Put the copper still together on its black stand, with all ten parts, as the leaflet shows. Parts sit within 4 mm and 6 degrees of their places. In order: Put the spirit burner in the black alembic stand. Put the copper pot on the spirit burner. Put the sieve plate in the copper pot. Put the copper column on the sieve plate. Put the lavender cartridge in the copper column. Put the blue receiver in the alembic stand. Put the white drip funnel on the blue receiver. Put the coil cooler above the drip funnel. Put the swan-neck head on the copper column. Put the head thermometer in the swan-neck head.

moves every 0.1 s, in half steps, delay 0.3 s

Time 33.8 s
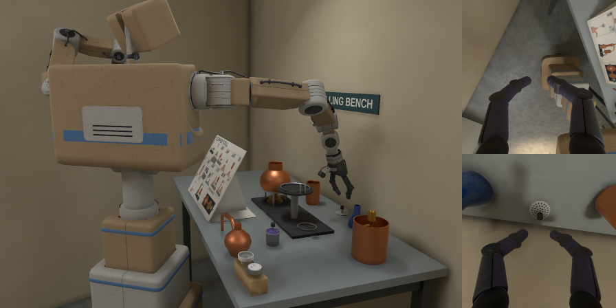C512 R609610584530594514459500591036t500473646i500526647e562514535 L380542645500600500597500476026t500522646i500479647e339463608

R497500500
hold
hold
hold
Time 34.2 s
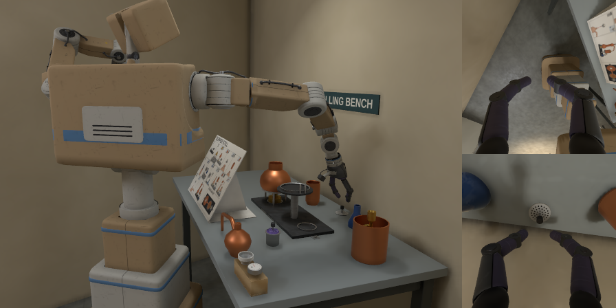C512 R608613585531594514459500591036t500473646i500526647e562515536 L380542645500600500597500476026t500522646i500479647e339463608

hold
hold
R497494497
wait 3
R497506497t500504500i500495500
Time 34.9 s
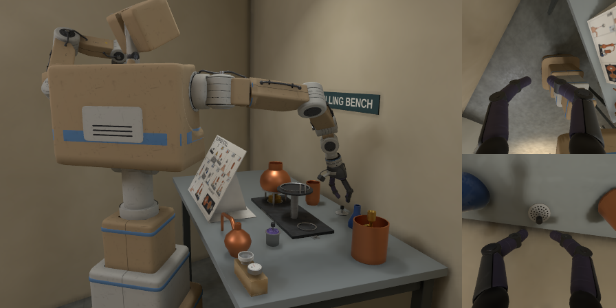C512 R608613585531594514459500591036t500473646i500526647e562515536 L380542645500600500597500476026t500522646i500479647e339463608

R496518499
R496528499501500499500t500504500i500495500
R497532500t500504500i500495500
R499530499t500504500i500495500
R497522497t500504500i500495500
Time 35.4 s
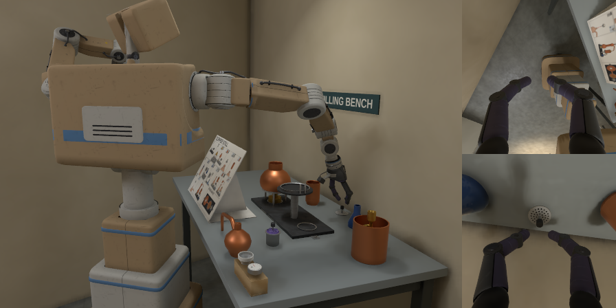C512 R608616585531594514459500591029t500477646i500523647e561517537 L380542645500600500597500476026t500522646i500479647e339463608

R497510497t500504500i500495500
Rt500504500i500495500
Rt500504500i500495500
Rt500504500i500495500
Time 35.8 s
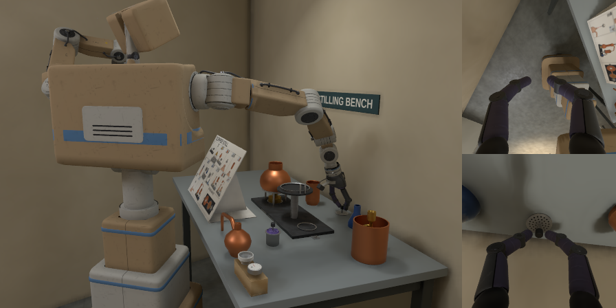C512 R608622585531594514459500591019t500481646i500517647e560521539 L380542645500600500597500476026t500522646i500479647e339463608

Rt500504500i500495500
Rt500502499i500496498
Rt500504498i500492496
Rt500508496i500487494
R496494499
